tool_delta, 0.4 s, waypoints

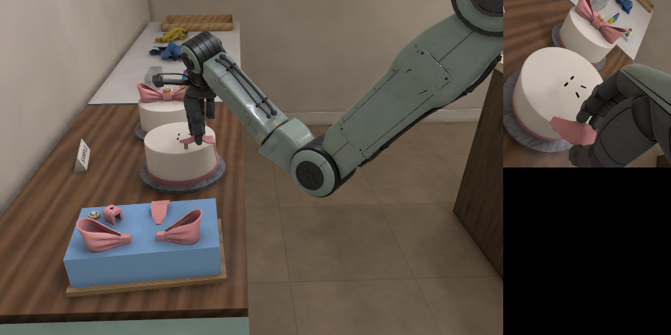R -140 489 991, 1 100 -6, -16 6 99, 32, tips 20 28 149, 31 77 150, 8 81 150, -14 52 67. Base. Camera 1523, 0 51 86, 100 1 0

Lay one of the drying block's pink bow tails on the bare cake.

R498540498499502536485t502511498i499494498m500496498r500499500 B500500500
